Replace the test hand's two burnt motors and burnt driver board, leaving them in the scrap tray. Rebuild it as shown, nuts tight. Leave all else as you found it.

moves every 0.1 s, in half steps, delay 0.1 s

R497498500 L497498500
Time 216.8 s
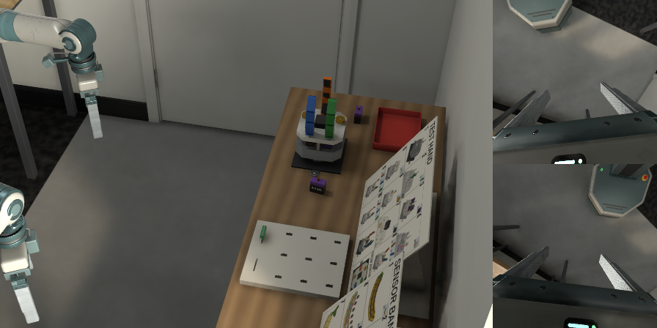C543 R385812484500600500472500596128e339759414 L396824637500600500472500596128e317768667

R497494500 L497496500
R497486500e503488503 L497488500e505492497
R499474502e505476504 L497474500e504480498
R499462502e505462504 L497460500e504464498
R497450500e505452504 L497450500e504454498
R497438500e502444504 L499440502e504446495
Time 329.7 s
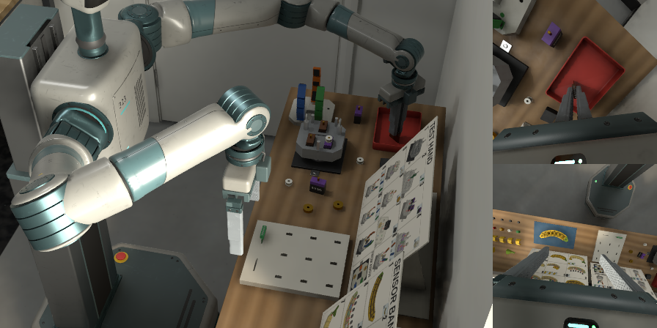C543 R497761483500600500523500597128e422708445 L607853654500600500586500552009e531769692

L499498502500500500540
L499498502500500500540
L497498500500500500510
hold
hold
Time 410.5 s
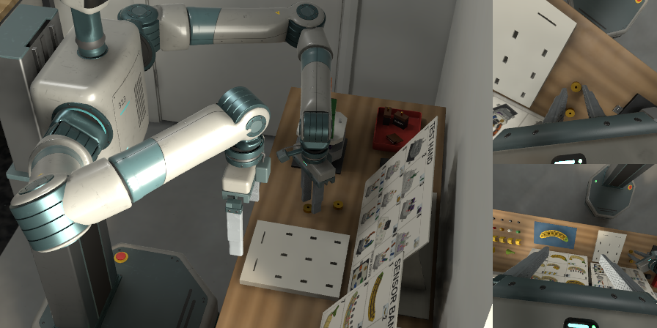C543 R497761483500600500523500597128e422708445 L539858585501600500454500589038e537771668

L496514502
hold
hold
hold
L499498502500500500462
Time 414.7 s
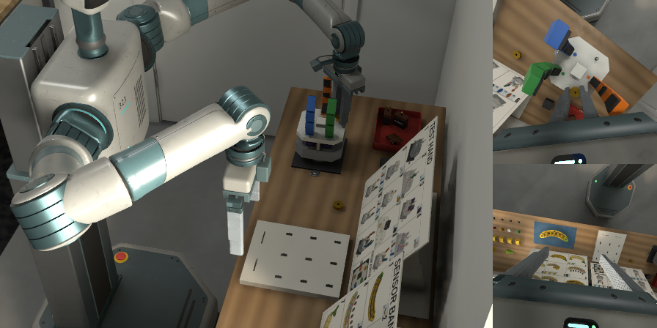C543 R497761483500600500523500597128e422708445 L564832643500600500454500589024e518757716

hold
L499500502500504500500
L499500502500514500500
L499500502500552500500
L497500503500594500500
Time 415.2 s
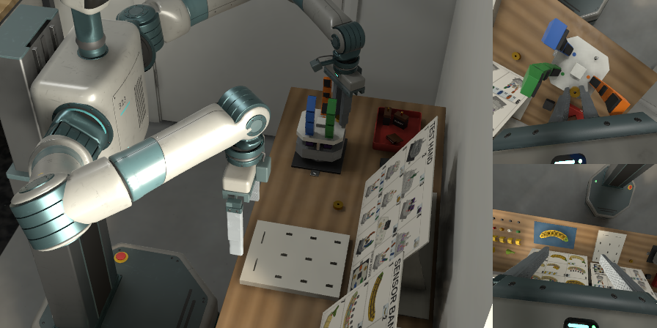C543 R497761483500600500523500597128e422708445 L564832643500600500462500593024e518757716

L497500503500626500500e501500498
L497500503501640498500
L497500503501642498500
L499500504500642500500
L499500504500642500500e501504498
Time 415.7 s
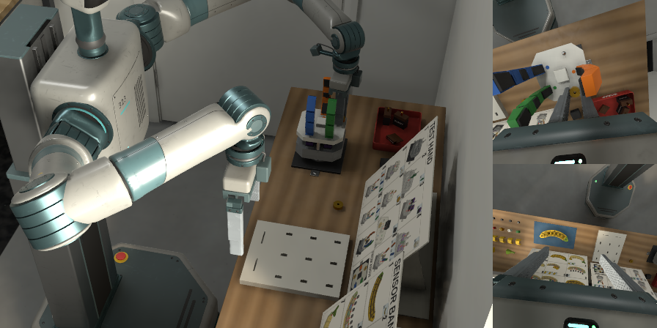C543 R497761483500600500523500597128e422708445 L564832644500600500555500584024e518758716

L499500504501644498500
L500500503501644498500
L500500503501644498500e503502497
L500500503501644498500
L500500503501644498500
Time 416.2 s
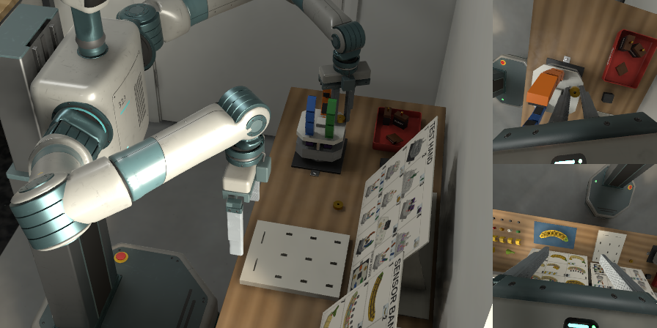C543 R497760483500600500523500597128e422708445 L564832644500600500600500495024e518758716

Re503500503 L500500503501642498500e504500495
L502500501501642498500
L502500501501642498500
Re503500503 L500500500501644498500e504500495
L500500500500644500500
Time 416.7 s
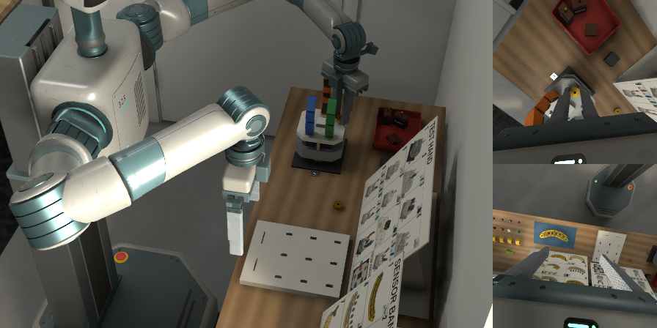C543 R497761483500600500523500597128e422708445 L564832644500600500547500412024e519758715

L500500500500644500500
L500500500500644500500e501502498
Re507506498 L500500500498638499500
L499500502498614499500
L499498502500584500500
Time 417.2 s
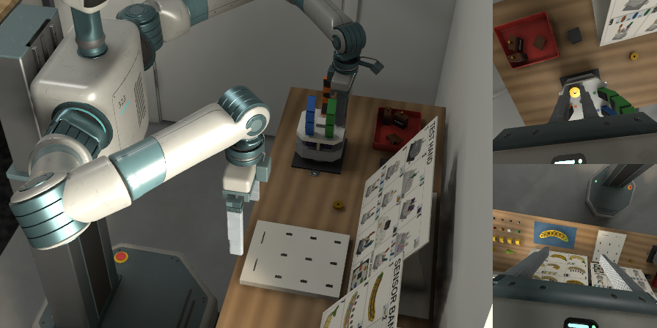C543 R497761483500600500523500597128e422708445 L564832643500600500451500413024e519758715

L499498502500548500500
hold
hold
hold
hold
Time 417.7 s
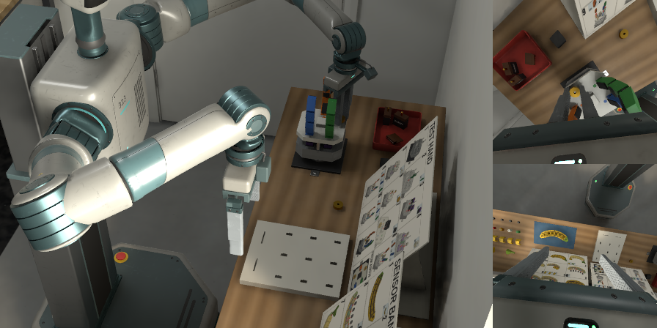C543 R497761483500600500523500597128e422708445 L564832643500600500434500425024e519759715

L499498502500490500510
L497498503500472500508
L497498503500434500500e500498500
L496498502498398499500
L497498500498372499500e501496498
L498498499500362500500
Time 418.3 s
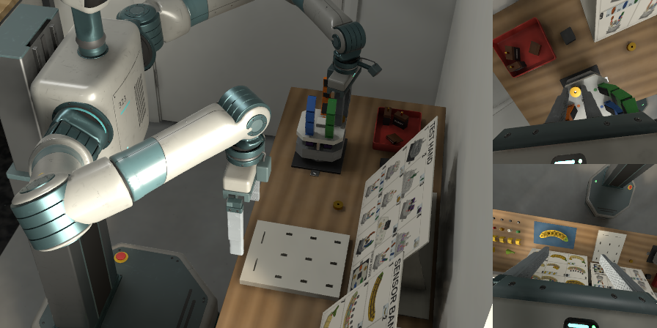C543 R497761483500600500523500597128e422708445 L564832644500600500469500405032e518759716

L498498499500358500500
L497500500500358500500e502498494
L499498502500356500500
L499498502500356500500
L499496502500356500500e503498497
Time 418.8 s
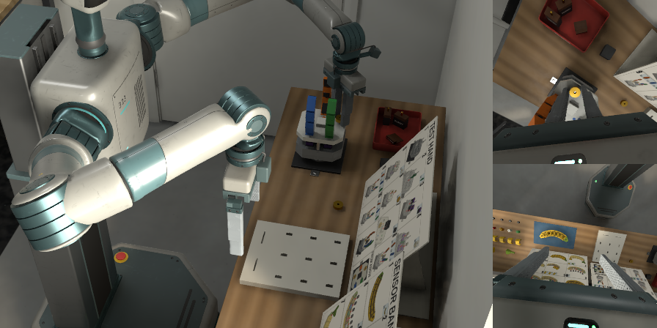C543 R497761483500600500523500597128e422709445 L564832644500600500565500424032e518758716

L497498500500358500500
L497498500500358500500
Re504500501 L497500500500358500500e504498495
L499498502500356500500
L499498502500356500500
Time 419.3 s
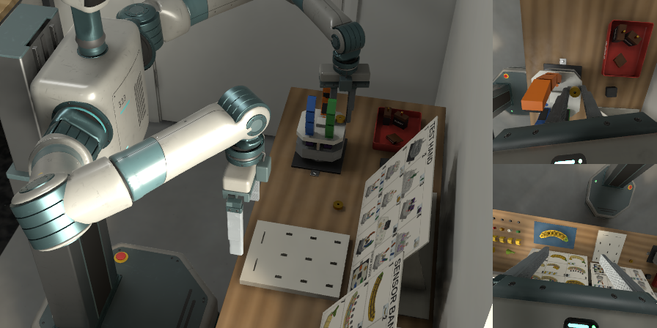C543 R497761483500600500523500597128e422708445 L564832644500600500598500518032e519758716

L499498502500356500500e501500498
L497498500500356500500
L497498500500358500500e501498498
L497498500500358500500
L499498502498358499500e501498498
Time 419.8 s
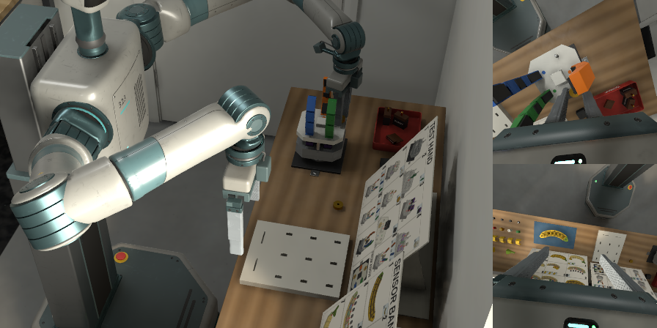C543 R497761483500600500523500597128e422708445 L564832644500600500534500594032e519758715

L500498500498356499500
L499498502498356499500e501496496
L497500500499356502500
L497498500500356500500
L498496499500358500500e503498497
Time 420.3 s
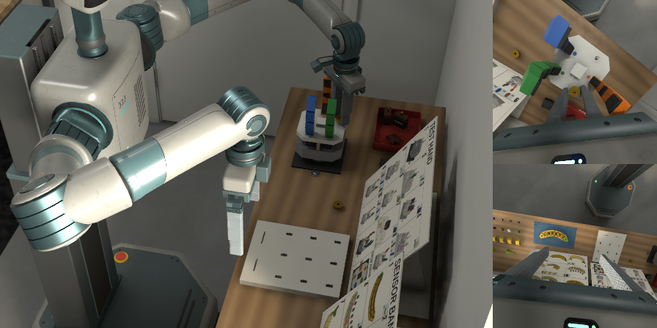C543 R497761483500600500523500597128e422709445 L564832644500600500436500577032e519757715

L497498500498358499500
L497498500498368499500
L499500502498406499500
L500498500500450500500
hold
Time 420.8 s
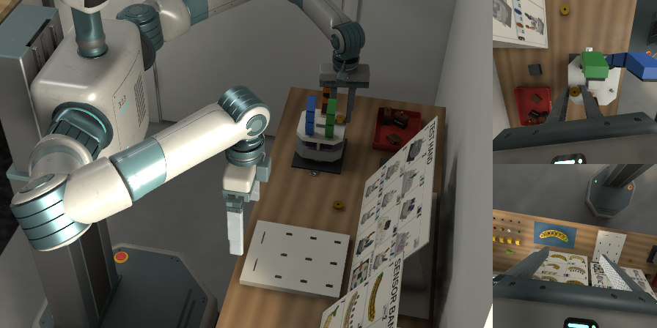C543 R497761483500600500523500597128e422708445 L564832644500600500400500499032e518757716

hold
hold
hold
L497498500500510500468e500496500
L497498500500528500500e500496500
L497498500500566500500
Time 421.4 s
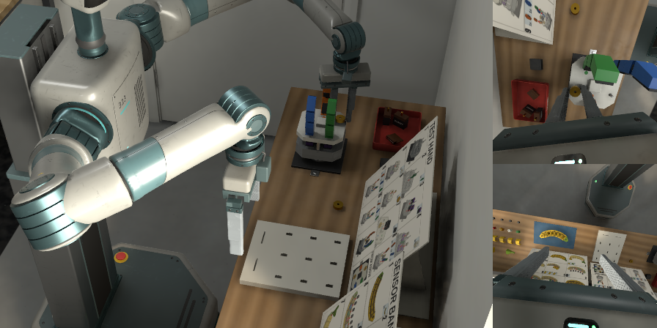C543 R497761483500600500523500597128e422708445 L564832644500600500400500497024e519757715

L499498502500602500500
L499498502500628500500e501502498
L499498502500638500500
L499498502500642500500
L499498502500644500500e501502498
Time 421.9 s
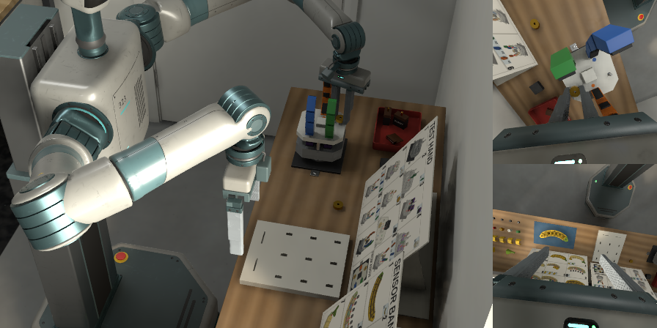C543 R497760483500600500523500597128e422708445 L564832644500600500427500569024e519758716

L499498502500644500500
L499498502500644500500e501498498
L499498502500642500500
L499498502500642500500
L499498502501644498500e501502498
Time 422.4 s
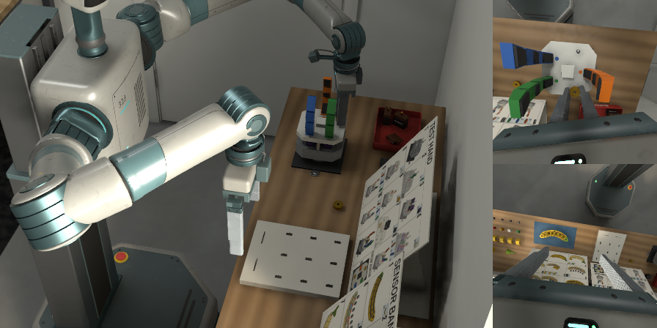C543 R497761483500600500523500597128e422708445 L564832643500600500522500597024e519758716

L499498502501644498500
L499498502500644500500
Re503500503 L499498502500642500500e503498497
L499498502500644500500
L499498502501644498500
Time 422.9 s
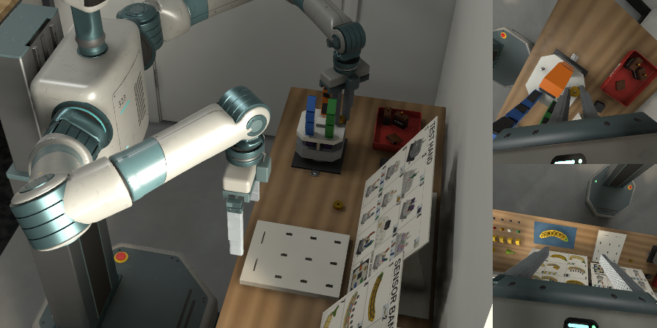C543 R497761483500600500523500597128e422708445 L564832643500600500595500530024e519758715

L499498502501644498500
L499498502500642500500e501500498
L499498502500642500500
L499498502500644500500
Re503500503 L499498502501644498500e501500498
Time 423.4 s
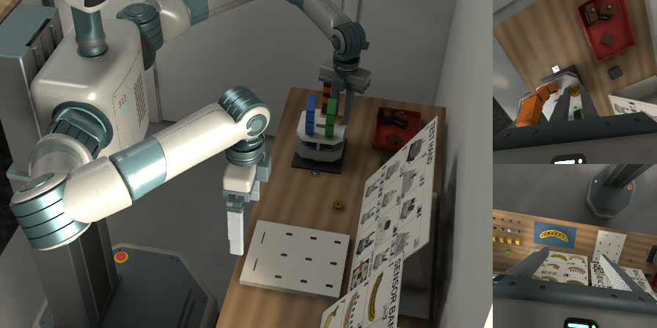C543 R497760483500600500523500597128e422708445 L564832643500600500574500433024e519758715

L499498502500644500500
L499498502500644500500
L499498502500642500500e500500500
L499498502500642500500
L499498502500632500500
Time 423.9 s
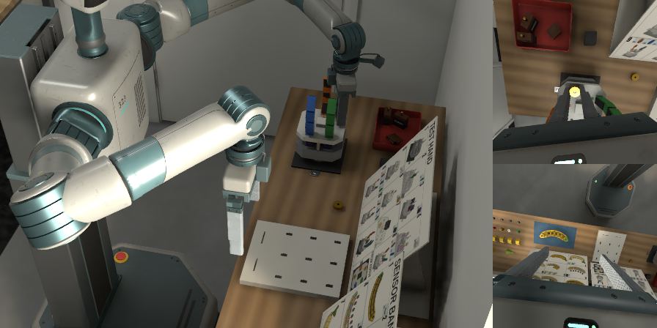C543 R497761483500600500523500597128e422708445 L564832644500600500480500402024e519758715

L499498502500594500500
L499498502498552499500
hold
hold
L499498502500500500500
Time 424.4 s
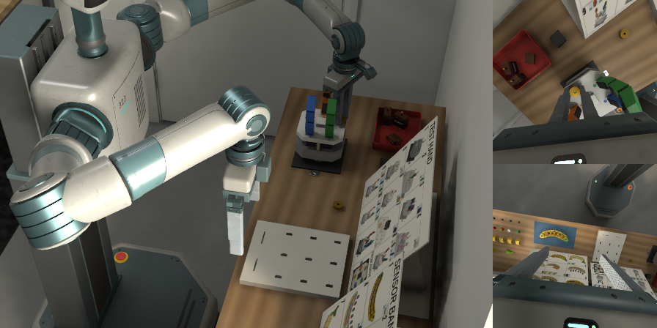C543 R497761483500600500523500597128e422708445 L564832644500600500434500425024e518759716

hold
L499498502500494500510
L499498502500484500508e503496497
Re507506498 L499498502500454500500
L497498500500414500500e503496497
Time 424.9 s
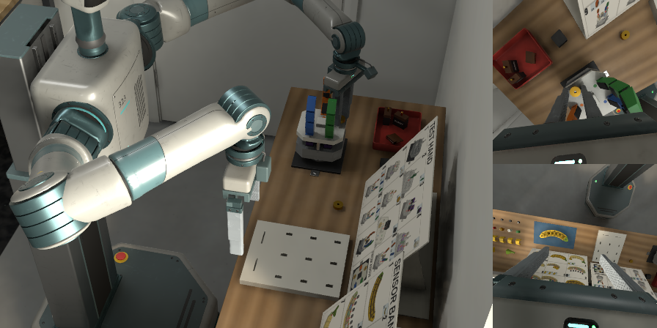C543 R497760483500600500523500597128e422707445 L564832644500600500441500419032e518759716

Re507508501 L497500500500382500500
Re507502504 L498498499500366500500e504494495
L497500500500360500500
L497496500500358500500
L499496502500356500500e501498498
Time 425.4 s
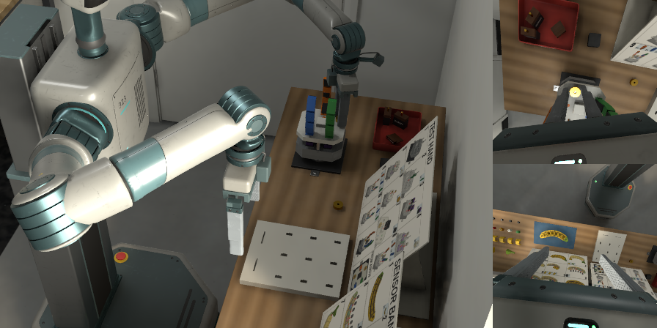C543 R497761483500600500523500597128e422709445 L564832644500600500529500404032e519758716

L499498502500356500500
L499498502500356500500
Re503500503 L497500500500358500500e504498495
L497498500500358500500
L498498499500358500500
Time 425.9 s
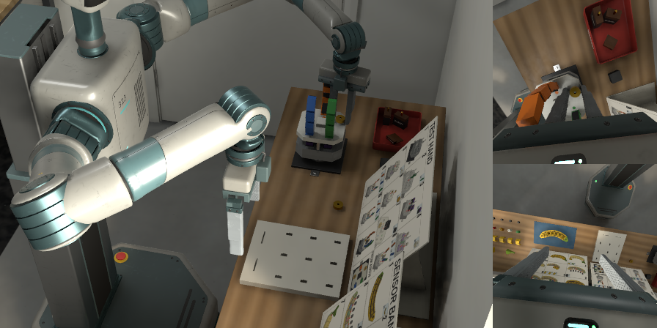C543 R497761483500600500523500597128e422708445 L564833644500600500597500477032e518758716

L500496500500356500500e503498497
L499498502500356500500
L499498502500356500500
L497500500500356500500e501498496
L497500500500358500500
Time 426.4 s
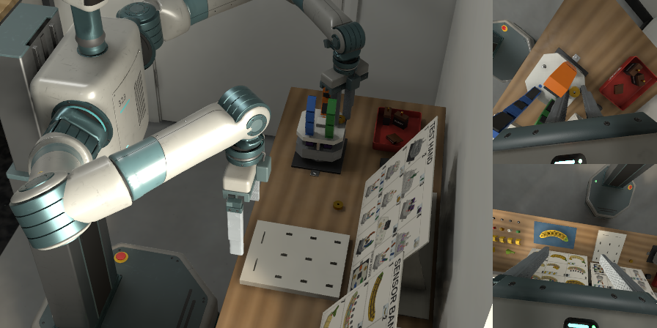C543 R497761483500600500523500597128e422708445 L564832644500600500569500572032e519758716

L497498500500358500500
L499496502500358500500e501494498
L499496502498356499500
L499498502498356499500
L497500500500356500500
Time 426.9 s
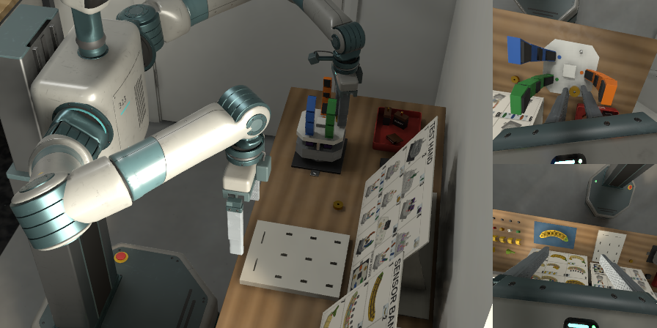C543 R497760483500600500523500597128e422708445 L564832644500600500473500596032e518757716

L498500499499356502500e503502497
L498500499500358500500
L499498502500358500500
L497498500500360500500e500498500
L499498502498384499500
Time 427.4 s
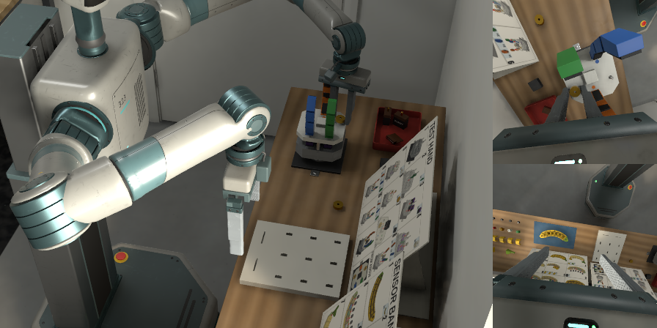C543 R497761483500600500523500597128e422708445 L564832644500600500403500526032e519757715

L499498502498428499500
hold
L497498500500490500500
hold
hold
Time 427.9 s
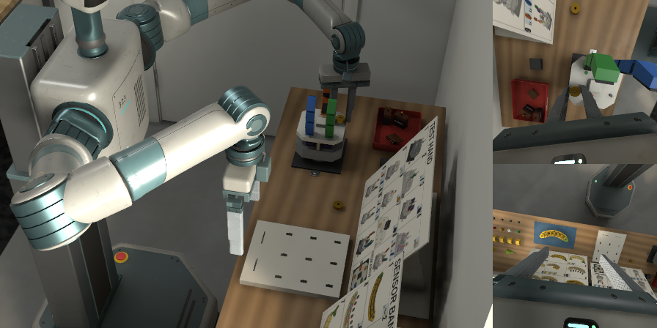C543 R497761483500600500523500597128e422708445 L564832644500600500400500494032e519757716

L500498500500512500468
L500498500500528500500
L499498502500566500500
L499498502500602500500e501500498
L499498502500628500500
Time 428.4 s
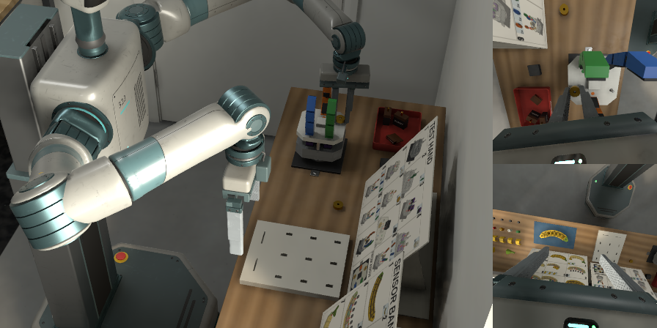C543 R497761483500600500523500597128e422708445 L564832644500600500403500525024e519758716

L499498502500640500500
L497498500500642500500e501500498
L497498500500644500500
L497498500500644500500
Re503500503 L497498500500644500500e503500497
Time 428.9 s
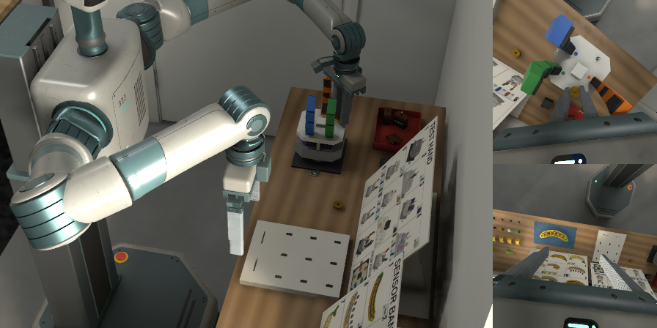C543 R497761483500600500523500597128e422708445 L564832644500600500471500596024e519758716

L497498500500642500500
L499498502500642500500
L499498502500644500500e501502498
L499498502500644500500
L499498502500644500500
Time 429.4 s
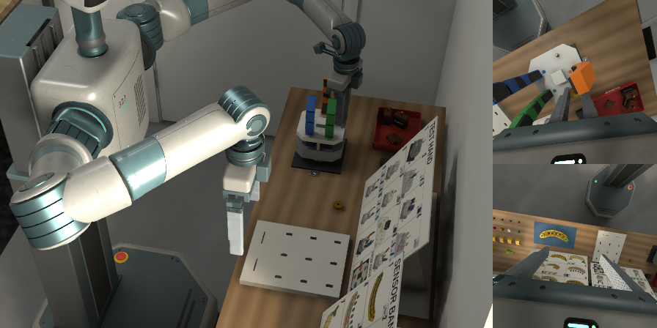C543 R497760483500600500523500597128e422708445 L564832643500600500568500573024e519758715

L499498502500642500500e501502498
Re507508501 L499498502500642500500
L499498502500644500500e501498498
L499498502501644498500
L499498502501644498500
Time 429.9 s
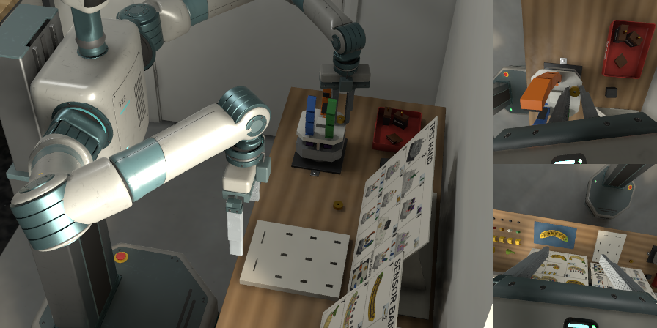C543 R497761483500600500523500597128e422708445 L564833643500600500598500478024e519758715

Re503500503 L499498502500642500500e503500497
L499498502500644500500
L499498502500644500500
Re503500503 L499498502500644500500e501500498
L499498502500642500500
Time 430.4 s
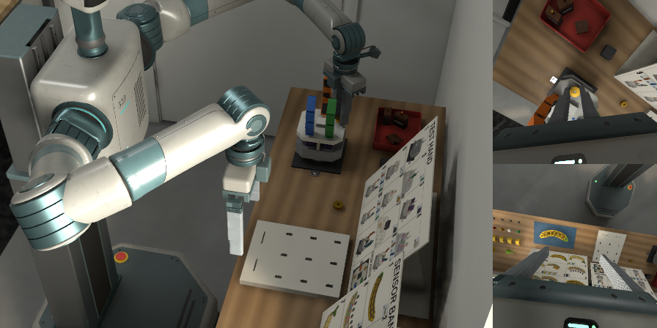C543 R497761483500600500523500597128e422708445 L564833643500600500531500405024e519759715

L499498502500642500500
L499498502500642500500e500498500
L499498502500634500500
L499498502500594500500
L499498502500552500500
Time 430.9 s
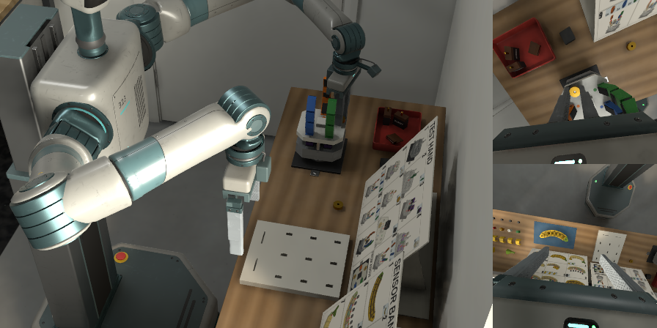C543 R497761483500600500523500597128e422708445 L564833644500600500440500420024e519758715

hold
hold
hold
hold
L500498500500488500510
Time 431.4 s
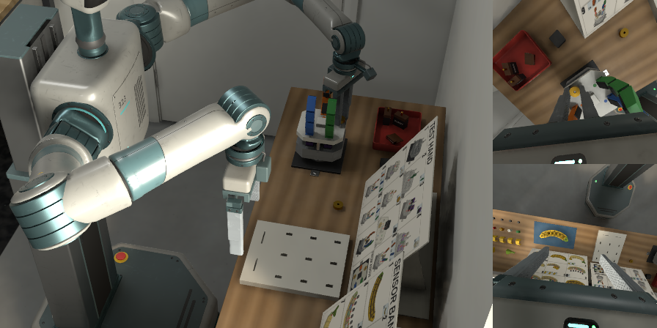C543 R497761483500600500523500597128e422708445 L564833644500600500433500426024e519758715

L500498500500470500508
L499498502498434499500
L497498500498398499500e500500500
L497498500500372500500
L497498500500362500500
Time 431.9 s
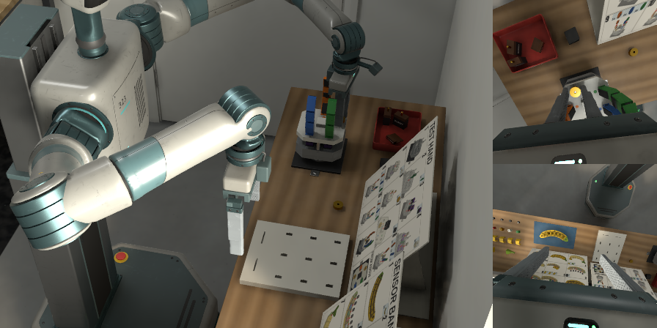C543 R497760483500600500523500597128e422708445 L564833644500600500478500402032e518759716

L497498500500358500500e503498497
Re506504500 L499498502500356500500
L499498502500356500500e501496498
L497500500500356500500
Re504498501 L498498499500358500500e503494497
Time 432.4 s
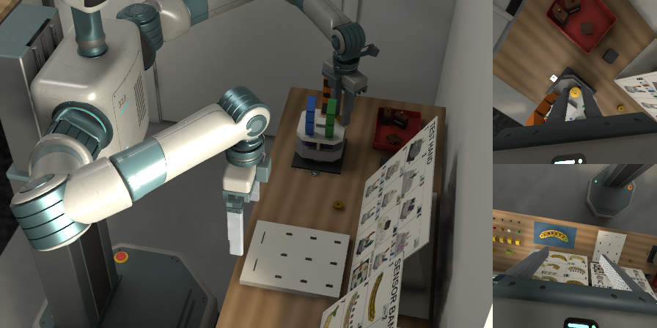C543 R497761483500600500523500597128e422708445 L564832644500600500573500432032e519758716

L497498500500358500500
L499498502500358500500
Re503500503 L499498502500356500500e503498497
L499498502500356500500
L497498500500356500500
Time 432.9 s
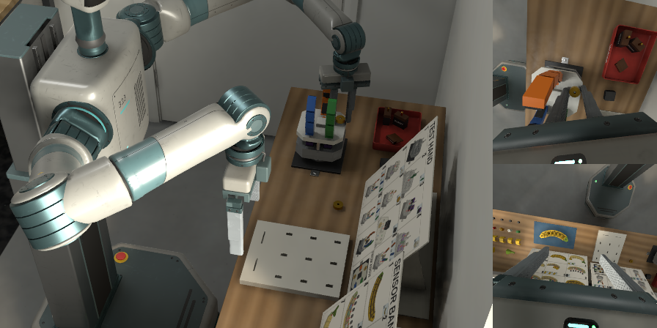C543 R497761483500600500523500597128e422708445 L564833644500600500596500528032e519758716

L497498500500356500500e501500498
L497498500500358500500
L499498502500358500500
L499498502500358500500e501500498
L500498500500356500500
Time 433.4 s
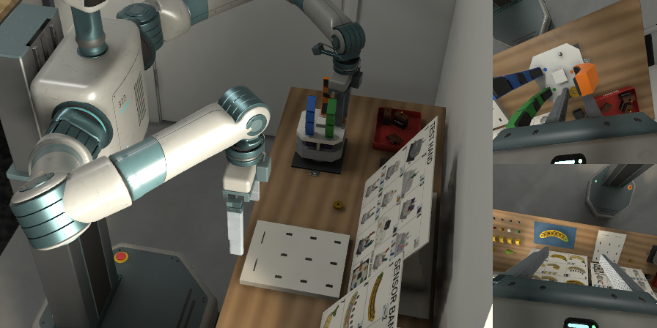C543 R497761483500600500523500597128e422708445 L564833644500600500524500597032e519758716

L498498499498356499500e501494496
L497498500498356499500
L497498500500356500500
L499496502500356500500
L497498500500358500500e504498495
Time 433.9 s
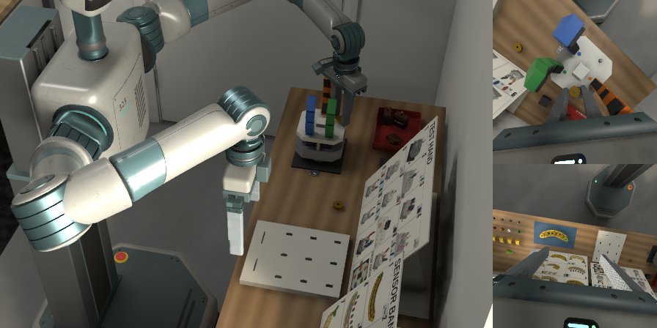C543 R497760483500600500523500597128e422709445 L564832644500600500428500570032e519758715

L497500500500360500500
L497498500498368499500
L499500502498406499500
L499498502498448499500
hold
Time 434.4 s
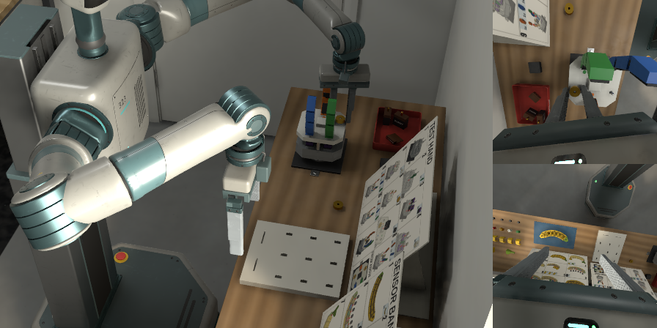C543 R497761483500600500523500597128e422708445 L564832644500600500400500496032e518758716

hold
hold
hold
L497498500500512500468e505494491
L497500500500528500500
L500498500500566500500
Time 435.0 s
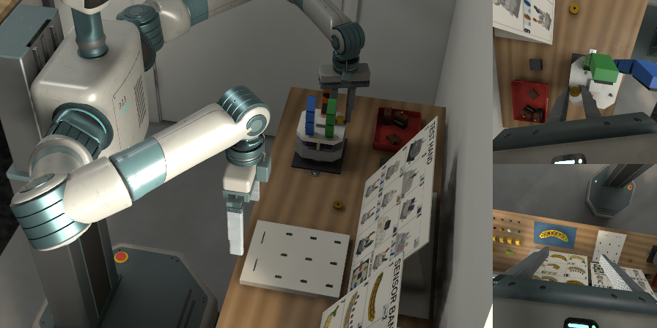C543 R497761483500600500523500597128e422709445 L564833644500600500400500500024e518757716

L500498500500602500500
L498498499500628500500e504498495
L498498499500640500500
L497498500500642500500
L497498500500644500500
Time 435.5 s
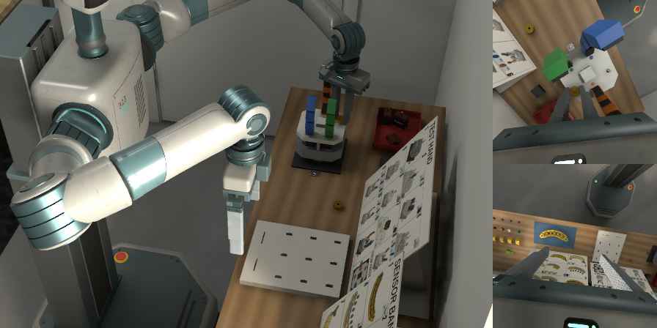C543 R497760483500600500523500597128e422708445 L564833644500600500435500576024e519757716

L497498500500644500500e503504497
L497498500501644498500
L497498500501642498500
L497498500501642498500e502498494
L499498502500644500500
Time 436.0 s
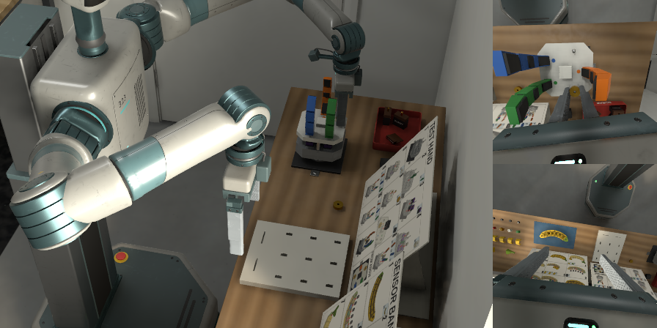C543 R497761483500600500523500597128e422708445 L564833643500600500532500595024e519758716

L499498502502644501500
L499498502501644498500e504502495
L499498502501642498500
L499498502501644498500
L499498502501644498500e501502498
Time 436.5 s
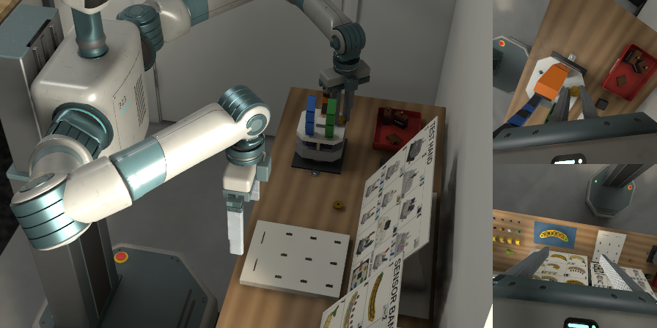C543 R497760483500600500523500597128e422708445 L564833643500600500598500520024e519758715

L499498502501644498500
L499498502500642500500e501498498
L499498502500642500500
L500498503500644500500
Re503500503 L500498503500644500500e503500497
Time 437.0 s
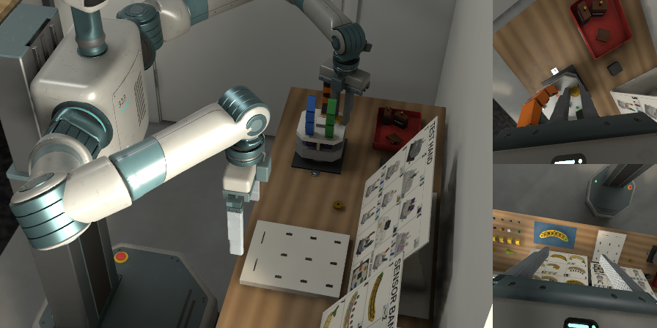C543 R497761483500600500523500597128e422708445 L564833643500600500567500426024e519758715

L500498503500644500500
L500498503500642500500
L500498503500642500500e500500500
L502498501498642499500
L500498500498634499500
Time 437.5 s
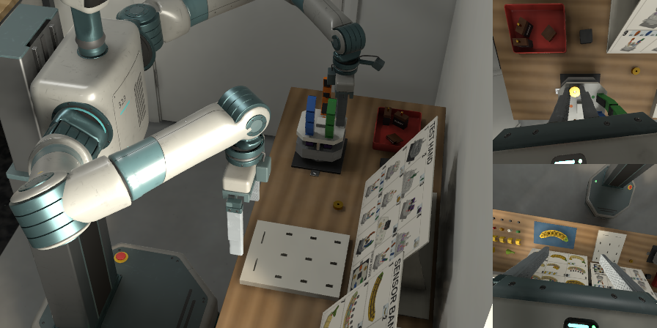C543 R497761483500600500523500597128e422708445 L564833644499600500470500405024e519759715

L500498500498594499500
L500498500498550499500
hold
hold
hold
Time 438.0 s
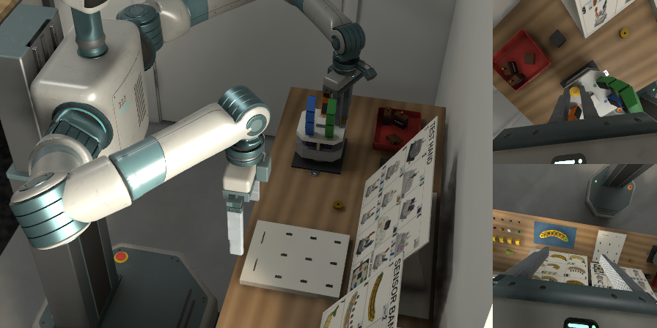C543 R497761483500600500523500597128e422708445 L564833644500600500434500425024e519759716

hold
L500498500500488500510
L500498500500472500508e501496498
Re507504498 L497498500500434500500
L497498500500398500500
L497498500500372500500e501500498
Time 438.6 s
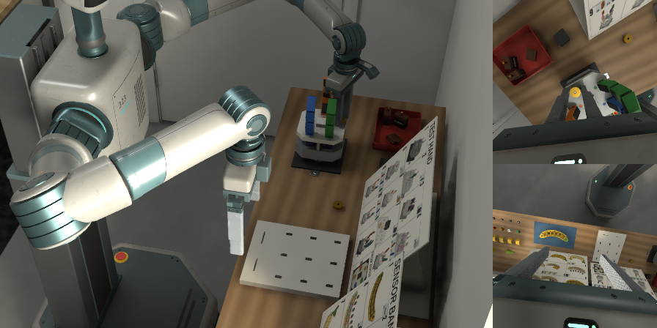C543 R497761483500600500523500597128e422708445 L564833644500600500452500412032e519759715

L499498502500360500500
Re503498503 L499498502501358498500e503496497
L499500502501356498500
L497498500500358500500
L498498499498358499500e501498498
